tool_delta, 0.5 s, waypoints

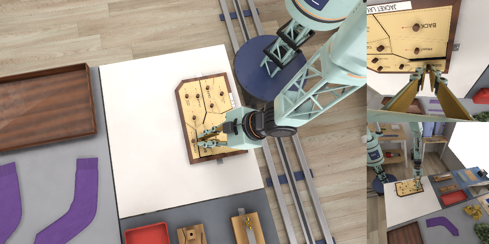R 96 975 207, -54 84 0, -1 0 -100, 13. Base. Camera 1033, 2 96 27, 100 -2 0

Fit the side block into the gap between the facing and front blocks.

R506501509500500500487 B500500500
